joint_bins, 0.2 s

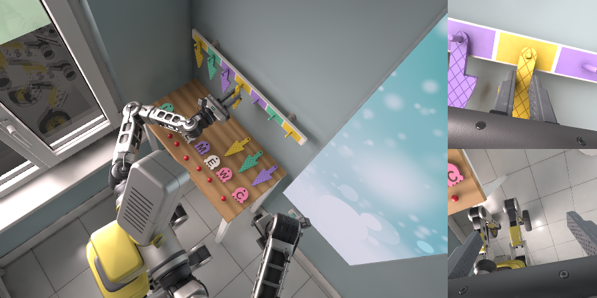R joints -11 141 47 95 144 -105 39, 330 -233 286, 0 0 -100, 0 -100 0, 110. L joints 70 59 -54 124 -2 -67 71, 554 265 275, 97 12 21, 12 -99 0, 18. Torso joints 159. Base. Camera 98 -226 1178, 29 32 -90, 84 -54 8

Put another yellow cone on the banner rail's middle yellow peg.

128 128 128 128 128 128 128 255 128 126 128 124 127 130 128 0 128 128 128 128
